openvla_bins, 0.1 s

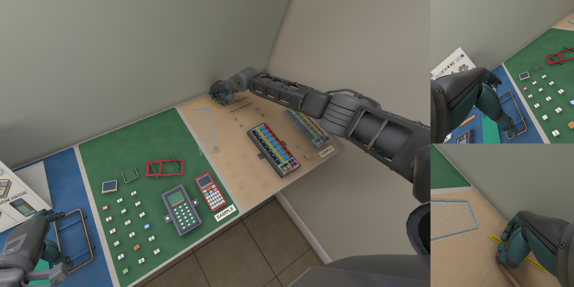R 10 -195 895, -6 48 87, -75 -60 28, 0, tips 18 34 106, 19 55 108, 6 43 67, -10 41 60. L -354 222 444, -7 49 87, 51 77 -39, 96, tips 15 12 123, 21 -106 124, 4 -106 125, -13 -107 122. Base. Camera 1499, 7 -49 -87

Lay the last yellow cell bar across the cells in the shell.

130 126 121 126 133 135 0 128 128 128 128 128 128 128 128 128 128 128 128 128 128 128 128 128 128 255 128 128 128 128 128 128 128 128 128 128 128 128 128 128 128
